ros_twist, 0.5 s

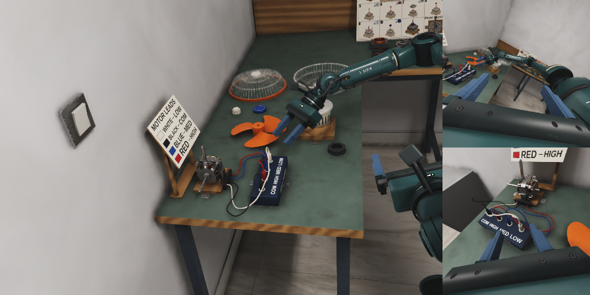R 582 -389 111, 71 41 -57, 50 -87 0, 55. L 358 80 347, -6 -99 -8, -97 4 23, 110. Base. Camera 567 686 781, 16 -83 -53, -98 -9 -16

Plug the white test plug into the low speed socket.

right_twist: {linear: {x: -0.050, y: 0.010, z: 0.123}, angular: {x: -0.24, y: 0.39, z: -0.01}}
right_gripper: {position: 0.060}
left_twist: {linear: {x: 0.000, y: 0.000, z: 0.000}, angular: {x: 0.00, y: 0.00, z: 0.00}}
left_gripper: {position: 0.110}
cmd_vel: {linear: {x: 0.000, y: 0.000}, angular: {z: 0.000}}
